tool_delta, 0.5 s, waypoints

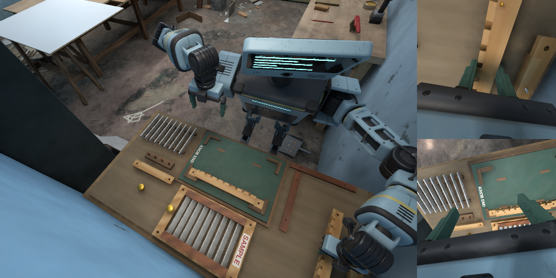R -34 533 495, 0 100 0, 91 0 -42, 110. L 360 765 22, 0 100 0, 84 0 -54, 34. Base. Camera 1675, -5 83 55, 100 6 0

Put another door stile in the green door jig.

R500500500 L556381452501499448467 B500500500
